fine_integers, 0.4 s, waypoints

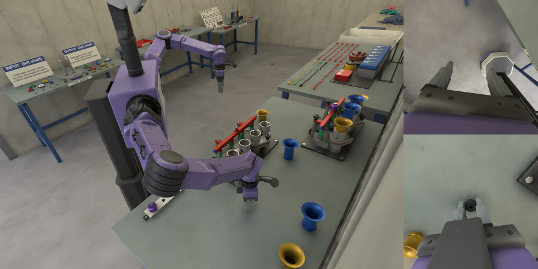R 400 -384 27, 0 0 -100, 18 98 0, 27. L 467 380 169, 0 0 -100, -27 -96 0, 78. Base. Camera 211 -919 781, 6 81 -59, 98 -15 -10
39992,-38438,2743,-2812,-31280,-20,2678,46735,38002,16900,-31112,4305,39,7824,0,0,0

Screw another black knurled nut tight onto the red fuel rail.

40411,-37467,6164,-2127,-31327,-14,8,46742,38011,16894,-31113,4304,40,7824,-1,0,-4
